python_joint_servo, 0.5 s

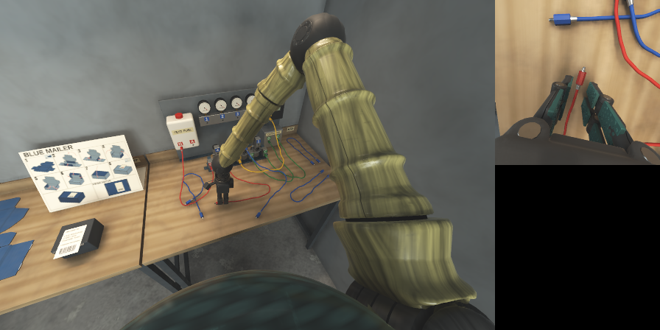R joints 120 12 27 112 -69 -26 -11, 648 -54 44, 1 9 -100, 99 -15 0, 28. Torso joints 756. Base. Head -17 44. Camera 129 -25 759, 69 -21 -69, -29 -96 0
arm.servo_j([2.087, 0.203, 0.476, 1.958, -1.198, -0.455, -0.193])
arm.gripper.move(0.028)
torso.move(0.756)
base.move(0.000, 0.000, 0.000)
head.move(-0.295, 0.767)

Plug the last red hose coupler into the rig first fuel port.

arm.servo_j([2.054, 0.177, 0.450, 1.938, -1.219, -0.416, -0.174])
head.move(-0.294, 0.767)
